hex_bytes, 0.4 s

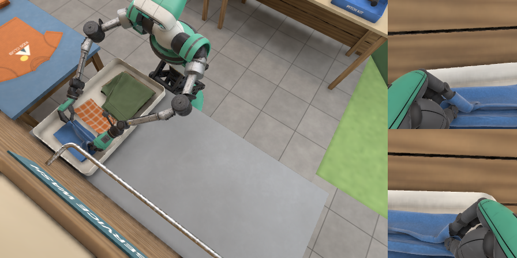R -643 1188 555, 17 74 -65, -77 -31 -56, 0, tips 16 46 122, 20 55 126, 5 51 124, -12 48 122, -28 50 109. L -494 1183 425, -68 73 5, 41 32 86, 0, tips 16 -52 119, 23 -57 126, 3 -52 124, -13 -49 122, -28 -51 110. Base. Camera 1234, 5 91 41, 100 -6 0

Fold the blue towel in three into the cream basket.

7ED7D67F98227E3811FFC8008008008008008008008008008008008008008008007F48347F97CC7E180EFFF800800800800800800800800800800800800800800800800800800
